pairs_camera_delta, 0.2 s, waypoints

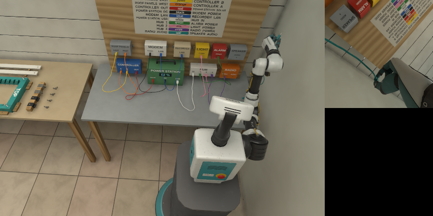R 638 -385 1231, 74 -59 32, -67 -60 44, 1, tips 15 35 124, 17 58 125, 7 45 63, -10 42 56, -22 42 52. Base. Camera 2168, 1 -60 -80

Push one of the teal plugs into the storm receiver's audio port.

position x=-2 y=-12 z=+16 rotation rx=+0.1 ry=+0.0 rz=-0.1 grip=-1 thumb thumb_x=+0 thumb_y=+7 thumb_z=-1 index index_x=+1 index_y=-7 index_z=-2 middle middle_x=+0 middle_y=+0 middle_z=+0 ring ring_x=+0 ring_y=+0 ring_z=+0 little little_x=+0 little_y=-1 little_z=+0 | base forward=+0 left=+0 turn_left=+0.0
